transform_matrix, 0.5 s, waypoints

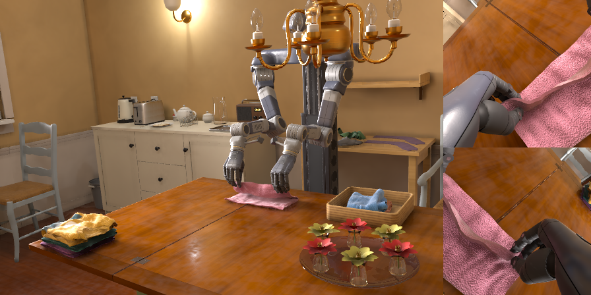R 594 -25 829, -9 0 -100, 96 25 -9, 0, tips 14 47 121, 22 59 126, 2 57 124, -13 52 122, -28 54 110. L 586 179 829, -10 0 -100, -99 12 9, 0, tips 15 -49 120, 21 -61 126, 5 -57 125, -12 -52 122, -28 -54 109. Base. Camera 2075 1108 1362, -76 -62 -19, -62 78 -7
right matrix: -0.254 0.963 -0.089 0.594 0.967 0.254 -0.004 -0.025 0.019 -0.087 -0.996 0.829; gripper: 0.000; thumb: 0.014 0.047 0.121; index: 0.022 0.059 0.126; middle: 0.002 0.057 0.124; ring: -0.013 0.052 0.122; little: -0.028 0.054 0.110
left matrix: -0.123 -0.988 -0.095 0.586 -0.992 0.123 -0.003 0.179 0.014 0.094 -0.995 0.829; gripper: 0.000; thumb: 0.015 -0.049 0.120; index: 0.021 -0.061 0.126; middle: 0.005 -0.057 0.125; ring: -0.012 -0.052 0.122; little: -0.028 -0.054 0.109
base: 0.000 0.000 0.000

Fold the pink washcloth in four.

right matrix: -0.254 0.959 -0.124 0.611 0.967 0.256 -0.005 -0.024 0.027 -0.121 -0.992 0.808; thumb: 0.021 0.080 0.099; index: 0.020 0.032 0.113; middle: 0.005 0.046 0.119; little: -0.027 0.054 0.110
left matrix: -0.122 -0.984 -0.131 0.602 -0.992 0.123 -0.004 0.180 0.020 0.129 -0.991 0.808; thumb: 0.021 -0.081 0.099; index: 0.020 -0.032 0.113; middle: 0.005 -0.045 0.119; ring: -0.012 -0.053 0.122
